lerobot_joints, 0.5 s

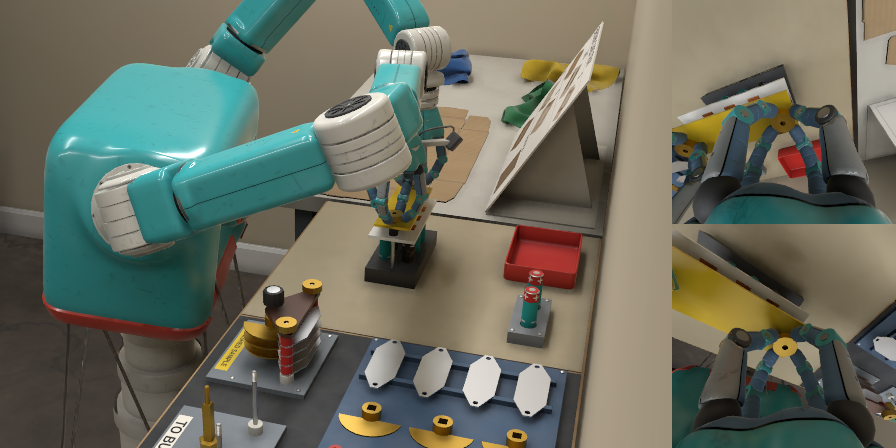R joints 116 40 -78 104 -66 87 23, 388 -39 919, 0 0 -100, -43 -90 1, 23, tips 0 -17 123, 19 0 123, 0 19 124, -18 0 123. L joints 148 41 -125 104 -36 60 160, 417 93 919, 0 0 -100, -22 97 0, 23, tips 0 17 124, 18 0 124, 0 -19 123, -18 0 123. Torso joints 270. Base. Camera 401 -1384 1536, -7 90 -43, 100 8 1
{"right_j1.pos": 116.3, "right_j2.pos": 40.2, "right_j3.pos": -77.9, "right_j4.pos": 103.8, "right_j5.pos": -66.4, "right_j6.pos": 87.3, "right_j7.pos": 23.4, "right_grip.pos": 18, "right_thumb_x.pos": 0.0, "right_thumb_y.pos": -17.4, "right_thumb_z.pos": 122.7, "right_index_x.pos": 18.9, "right_index_y.pos": 0.0, "right_index_z.pos": 123.2, "right_middle_x.pos": 0.0, "right_middle_y.pos": 19.0, "right_middle_z.pos": 123.7, "right_ring_x.pos": -17.6, "right_ring_y.pos": 0.0, "right_ring_z.pos": 123.4, "left_j1.pos": 148.4, "left_j2.pos": 41.3, "left_j3.pos": -125.5, "left_j4.pos": 104.2, "left_j5.pos": -36.3, "left_j6.pos": 59.8, "left_j7.pos": 159.7, "left_grip.pos": 18, "left_thumb_x.pos": 0.0, "left_thumb_y.pos": 17.1, "left_thumb_z.pos": 123.5, "left_index_x.pos": 18.2, "left_index_y.pos": 0.0, "left_index_z.pos": 123.6, "left_middle_x.pos": 0.0, "left_middle_y.pos": -18.9, "left_middle_z.pos": 122.9, "left_ring_x.pos": -17.7, "left_ring_y.pos": 0.0, "left_ring_z.pos": 123.0, "t1.pos": 269.8, "forward.pos": 0.0, "left.pos": 0.0, "turn_left.pos": 0.0}

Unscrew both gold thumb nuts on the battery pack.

{"right_j1.pos": 122.6, "right_j2.pos": 41.3, "right_j3.pos": -85.6, "right_j4.pos": 103.8, "right_j5.pos": -61.7, "right_j6.pos": 81.6, "right_j7.pos": 70.4, "right_grip.pos": 29, "right_thumb_x.pos": 0.0, "right_thumb_y.pos": -24.4, "right_thumb_z.pos": 123.2, "right_index_x.pos": 25.0, "right_index_y.pos": 0.0, "right_index_z.pos": 122.8, "right_middle_x.pos": 0.0, "right_middle_y.pos": 25.6, "right_middle_z.pos": 123.5, "right_ring_x.pos": -25.0, "right_ring_y.pos": 0.0, "right_ring_z.pos": 123.3, "left_j1.pos": 140.2, "left_j2.pos": 45.9, "left_j3.pos": -113.7, "left_j4.pos": 104.4, "left_j5.pos": -46.5, "left_j6.pos": 66.5, "left_j7.pos": 117.9, "left_grip.pos": 29, "left_thumb_x.pos": 0.0, "left_thumb_y.pos": 24.5, "left_thumb_z.pos": 123.4, "left_index_x.pos": 25.6, "left_index_y.pos": 0.0, "left_index_z.pos": 123.5, "left_middle_x.pos": 0.0, "left_middle_y.pos": -25.7, "left_middle_z.pos": 123.1, "left_ring_x.pos": -24.9, "left_ring_y.pos": 0.0, "left_ring_z.pos": 122.9, "t1.pos": 270.0, "forward.pos": -0.1, "left.pos": 0.0, "turn_left.pos": 0.0}
